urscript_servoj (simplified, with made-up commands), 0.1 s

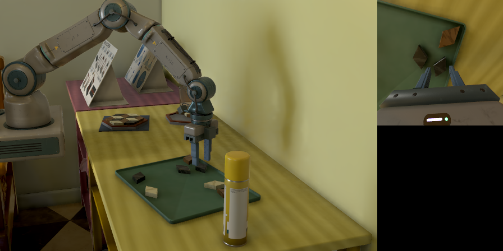R joints 18 53 -18 83 20 47 14, 583 -295 42, 1 0 -100, 84 55 1, 45. Torso joints 524. Base. Camera 182 -1650 592, 24 92 -30, 97 -26 0
servoj([0.3198, 0.9238, -0.3127, 1.4408, 0.3500, 0.8259, 0.2398])
rq_move(150)
set_torso([0.524])
set_base([0.000, 0.000, 0.0000])

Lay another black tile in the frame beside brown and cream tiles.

servoj([0.3160, 0.9300, -0.3108, 1.4458, 0.3440, 0.8097, 0.2302])
set_base([0.000, 0.000, -0.0002])
